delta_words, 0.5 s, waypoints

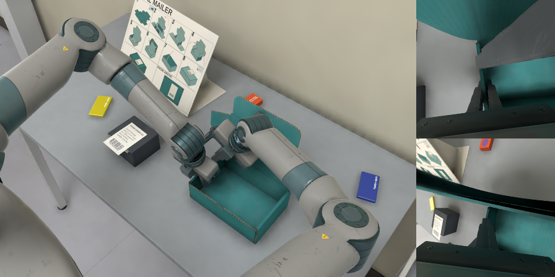R 15 943 756, -34 86 39, 68 51 -53, 0. L -25 1013 721, 13 97 23, 77 5 -64, 12. Base. Camera 1038, -1 75 66, 100 1 0

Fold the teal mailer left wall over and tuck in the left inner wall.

R down 32 tipnear 1 tipright 1 L near 2 tipaway 0 close 1 B500499500
